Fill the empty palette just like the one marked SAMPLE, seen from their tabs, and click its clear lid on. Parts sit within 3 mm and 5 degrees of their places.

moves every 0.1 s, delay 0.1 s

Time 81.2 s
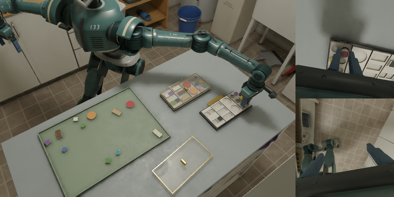C553 R321701486501600500412501547110e308678552 L617730416501600499417500445021e560674467

L500508500
L500508500
L500507500
L500505500
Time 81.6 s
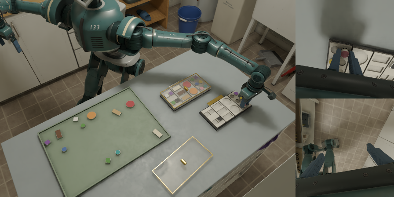C553 R321701486501600500412501547110e308678552 L617733416501600499417500445021e560676467

L500505500
hold
hold
L500501500500500500515
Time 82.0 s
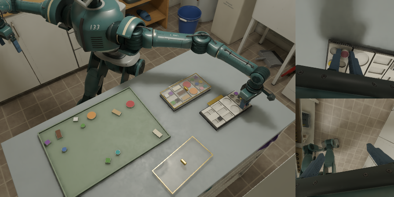C553 R321701486501600500412501547110e308678552 L617734416501600499417501445021e560676467

L500501500500500500504
hold
hold
L501500500
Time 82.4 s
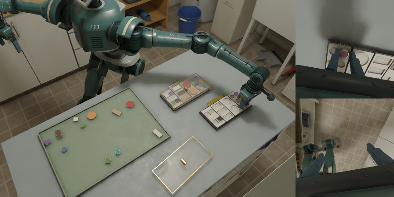C553 R321701486501600500412501547110e308678552 L617734416501600499417501445025e560676467

L501494500
L499486500
L491479499
L482478497500500500507
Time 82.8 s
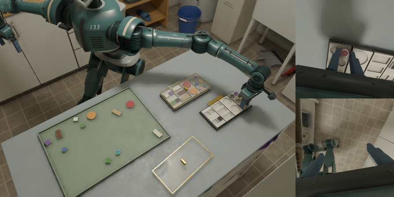C553 R321701486501600500412501547110e308678552 L617731416501600499417500445025e560675467

L468486495
L455495493
L442499491
L434500489500501501500e499504522
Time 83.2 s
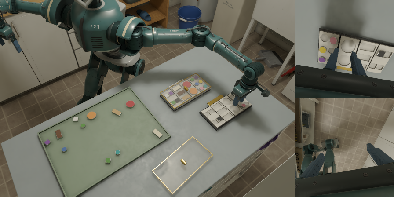C553 R321701486501600500412501547110e308678552 L601725414502600499417501445032e560673480

L431501488e499505514
L431501488501501501500e500503507
L430501488501501501500e500501500
L430500488500501501500e501501494
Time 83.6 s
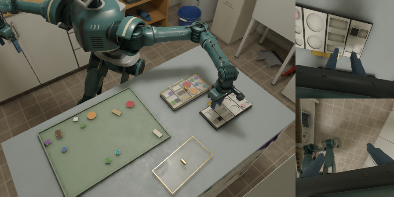C553 R321701486501600500412501547110e308678552 L576725409502600499416501446032e559674484

L430500488500501501500e501501487
L430500488500501501500e502501480
L430500487e502501472
L430500487500501501500e500500465
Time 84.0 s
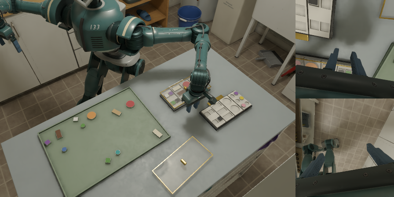C553 R321701486501600500412501547110e308678552 L543725404502600499415501447032e560674476

L430500487e499499458
L431500488500501501500e495500451
L431500488
L431500488500501501500
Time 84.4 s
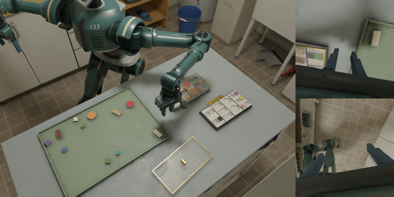C553 R321701486501600500412501547110e308678552 L513725399501600499415500448032e558674456

L431500488
L431500487500501500500
L431500487
L431500487500501501500
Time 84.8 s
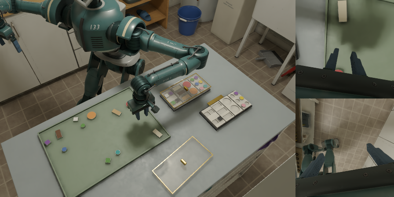C553 R321701486501600500412501547110e308678552 L487725394501600500414500449032e550674436

L431500488e452499446
L432500488499501501500e447498451
L431500487e442498456
L431500487499501500500e439499465
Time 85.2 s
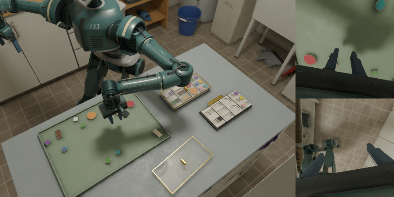C553 R321701486501600500412501547110e308678552 L454725389500600500413500450032e523674407

L431500487e436498470
L431500487499501501500e435499477
L431500487e434499484
L433500487500501501500
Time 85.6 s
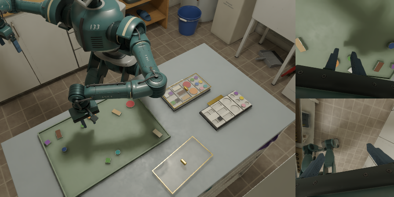C553 R321701486501600500412501547110e308678552 L424725384500600499413500451032e495673397

L439503488
L449507489499501501500
L463512492
L476514494
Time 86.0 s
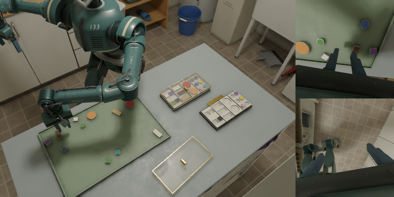C553 R321701486501600500412501547110e308678552 L402726380500600500412500452032e476674396

L488510495
hold
hold
hold
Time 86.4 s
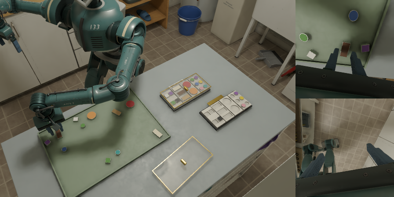C553 R321701486501600500412501547110e308678552 L395730379499600499412499452032e469676397

hold
L500508500
L500515500
L500516500
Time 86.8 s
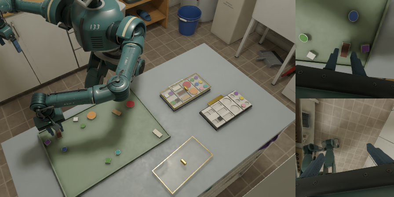C553 R321701486501600500412501547110e308678552 L395733379499600499412499452032e469678397

L500511500
hold
hold
hold
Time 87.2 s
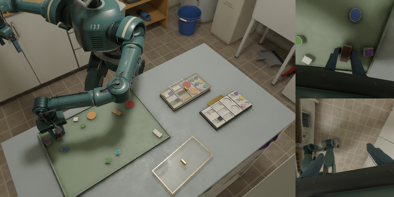C553 R321701486501600500412501547110e308678552 L395736379499600499412499452032e469679397

L500500500500500500481
hold
hold
hold
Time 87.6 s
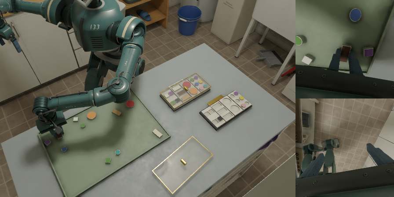C553 R321701486501600500412501547110e308678552 L395736379499600499412499452022e469679397

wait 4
L500493500
L501485500e500489499
L508478501500502500500
L517476503500504500500
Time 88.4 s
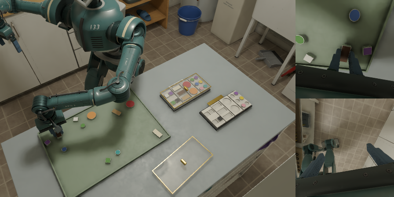C553 R321701486501600500412501547110e308678552 L395733379499600499412499452021e469677397

L531481505501506500500
L543488507501509499500
L554495508501512499500
L561498510501514500500
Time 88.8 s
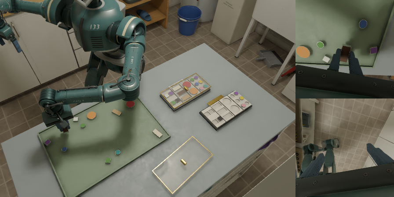C553 R321701486501600500412501547110e308678552 L410725381499600499407499463021e488674396

L565500511501514500500e564500511
L566501511501514499500e563499516
L566501511501514499500e561499524
L566501511501514499500e560500529
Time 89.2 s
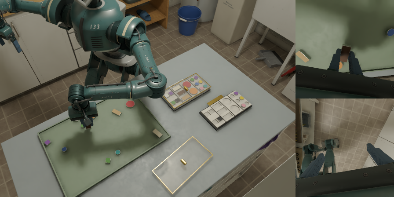C553 R321701486501600500412501547110e308678552 L437725385499600499402499482021e515674403

L566500510500515499500e557500534
L565500510500515499500e554500540
L565500511501514500500e551500545
L565501511501514500500
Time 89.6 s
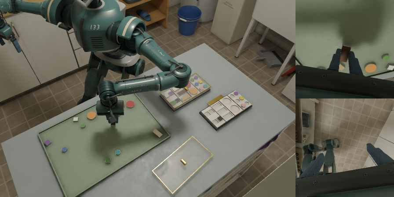C553 R321701486501600500412501547110e308678552 L465725390499600499400499504021e539674420

L565501510501515499500
L565500510501515499500
L565500511500514500500
L565500511500514500500
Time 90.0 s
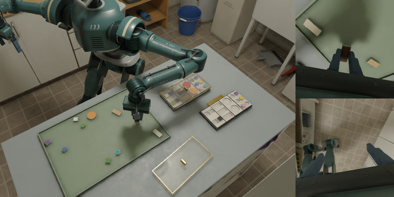C553 R321701486501600500412501547110e308678552 L489725393500600500403500522021e551674437

L564500510500514499500e518500553
L564500510500514499500e511502549
L565500510500515500500e507502546
L565500510500515500500e504500540
